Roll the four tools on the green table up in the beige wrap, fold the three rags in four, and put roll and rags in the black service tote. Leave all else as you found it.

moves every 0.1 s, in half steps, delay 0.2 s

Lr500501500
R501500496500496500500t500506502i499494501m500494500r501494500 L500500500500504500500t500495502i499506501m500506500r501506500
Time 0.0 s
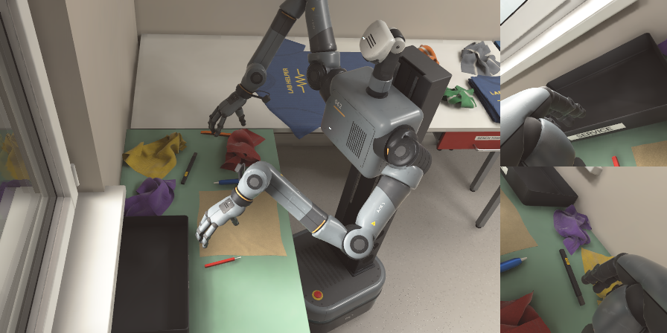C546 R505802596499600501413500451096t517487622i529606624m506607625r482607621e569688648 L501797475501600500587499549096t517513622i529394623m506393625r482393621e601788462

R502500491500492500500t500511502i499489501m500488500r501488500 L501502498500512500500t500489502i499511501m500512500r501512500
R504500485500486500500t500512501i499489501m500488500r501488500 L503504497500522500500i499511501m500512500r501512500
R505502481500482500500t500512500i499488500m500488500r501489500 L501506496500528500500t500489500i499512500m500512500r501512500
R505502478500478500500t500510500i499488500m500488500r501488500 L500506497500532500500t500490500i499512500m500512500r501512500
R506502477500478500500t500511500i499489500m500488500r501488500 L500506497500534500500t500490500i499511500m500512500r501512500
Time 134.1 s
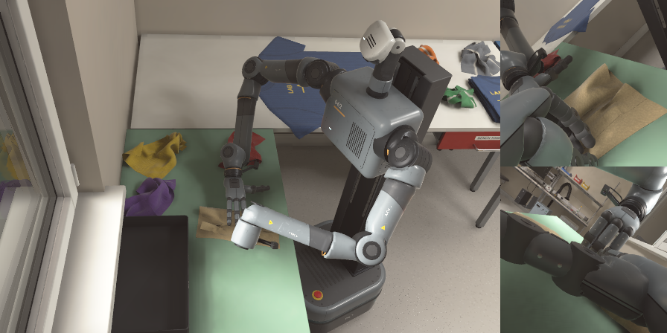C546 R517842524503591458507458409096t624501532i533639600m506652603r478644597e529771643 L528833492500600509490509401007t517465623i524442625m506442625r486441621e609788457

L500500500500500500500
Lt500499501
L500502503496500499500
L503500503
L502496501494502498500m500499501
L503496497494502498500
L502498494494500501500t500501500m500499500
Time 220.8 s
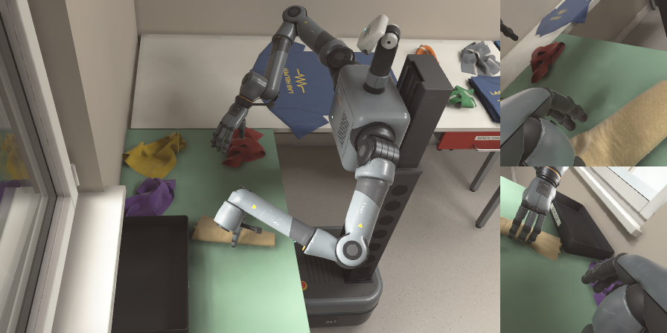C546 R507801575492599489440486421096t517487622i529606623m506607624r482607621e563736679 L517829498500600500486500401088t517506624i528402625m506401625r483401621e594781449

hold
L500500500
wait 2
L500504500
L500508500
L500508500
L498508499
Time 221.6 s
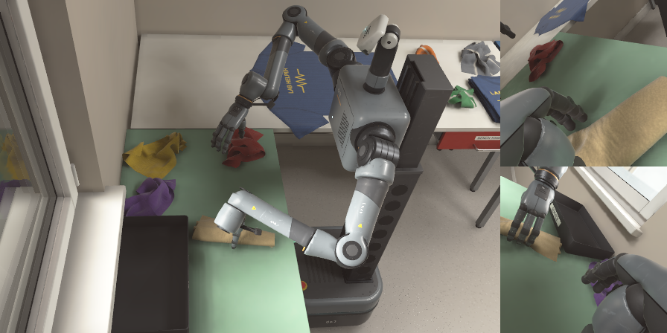C546 R507801575492599489440486421096t517487622i529606623m506607624r482607621e563736679 L517831498500600500486500401088t517506624i528402625m506401625r483401621e594782449

L498508499
L500508500
L500508500
L501510498
hold
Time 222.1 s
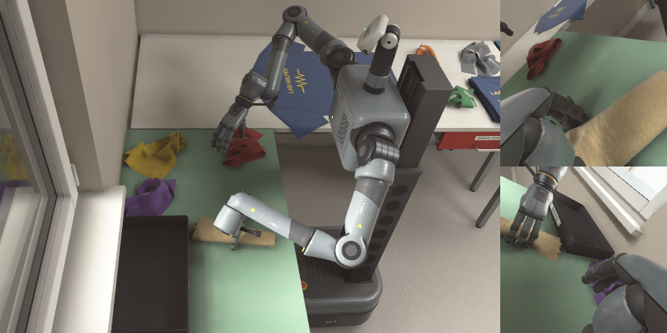C546 R507801575492599489440486421096t517487622i529606623m506607624r482607621e563736679 L517833498500600500486500401088t517506624i528402625m506401624r483401621e594782450

L500500500
Lm500500501
hold
hold
hold
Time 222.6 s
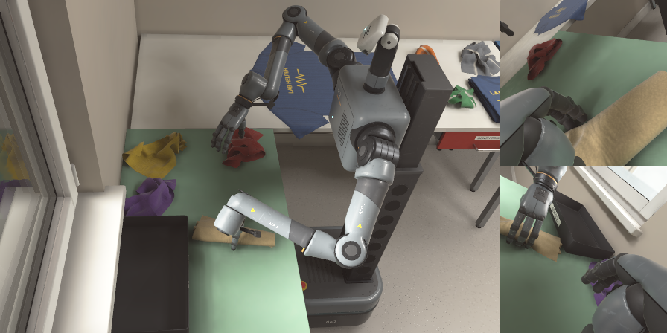C546 R507801575492599489440486421096t517487622i529606623m506607624r482607621e563736679 L517833498500600501486501401088t517506624i528402625m506401624r483401621e594783450

hold
L501502498t500496500i500504500m500505500r500504500
L501504498t500490500i499510500m500511500r501509500
Lt500489500i499511500m500512500r501511500
L501504498497498500500t500491499i499511499m500512500r501511500
Lt500491499i499511499m500512500r501511500
Lt500490500i499512500m500512500r501511500
Lt499489500i499506500m500511500r500505500
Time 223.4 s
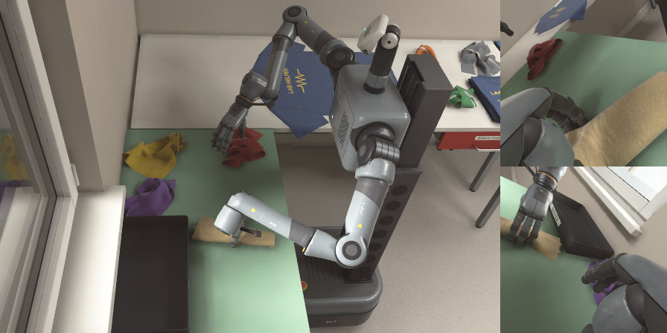C546 R507801575492599489440486421096t517487622i529606623m506607624r482607621e563736679 L517833498500600500486500401067t517495624i527412625m506411624r484413621e594782450

Lt500496500i499505500m500505500r500505500
Lt500501500m500505500
Lm500501500
Li500505500
Lt500493500i500502500m500501500r500503499
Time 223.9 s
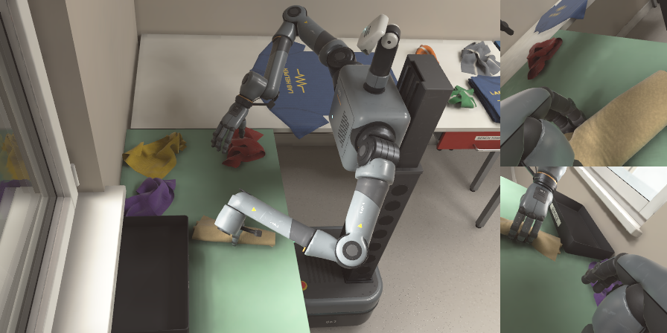C546 R507801575492599489440486421096t517487622i529606623m506607624r482607621e563736679 L517833498500600500487500401054t517491624i527419624m506420624r485421622e594782450

Lt501480498i499509499m500505499
Lt502469495i499515498m500508498
Lt502465493i499518497m500510498r500504500
Lt502469493i498519497m500510498r500504499
Lt501483496i499514498m500510499r500503500
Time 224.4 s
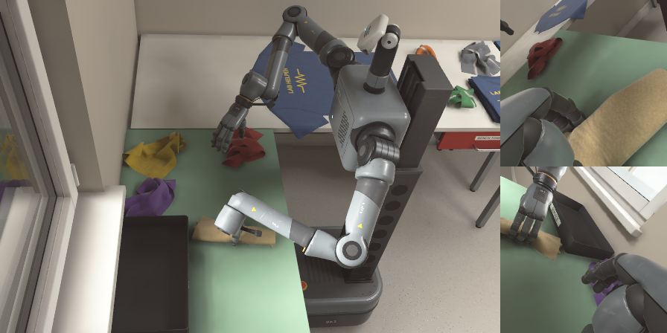C546 R507801575492599489440486421096t517487622i529606623m506607624r482607621e563736679 L517833498500600500487500401053t517491624i527421624m506421624r485423621e594782450

Lt501492499i499510499m500508500
L500504497t500495499i499508499m500507500r500501500
Lt500496499i499507499r500501500
Lt500498500i500505500
Lt500499500i500504500
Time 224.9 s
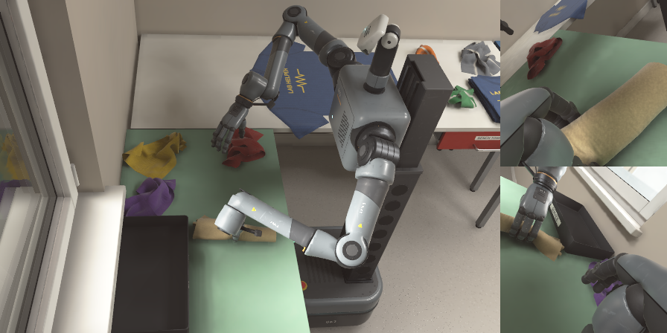C546 R508801575492599489440486421096t517487622i529606623m506607624r482607621e563736679 L517833498500600500487500401029t517475623i526430624m506429625r485427621e594782450

Lt500499501i500503500m500503500
Lt500499500m500503500
Lt500499500i500502500
hold
hold
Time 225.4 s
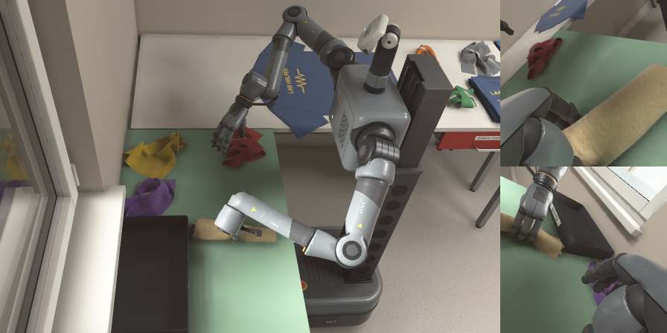C546 R508801575492599489440486421096t517487622i529606623m506607624r482607621e563736679 L517833498500600500487500401030t517478624i525431625m506431625r485428621e594782450

Lt500499500
hold
Lt500498500
Lt501493499i500504499m500504499
Lt501488497i499508498m500505498r500501500
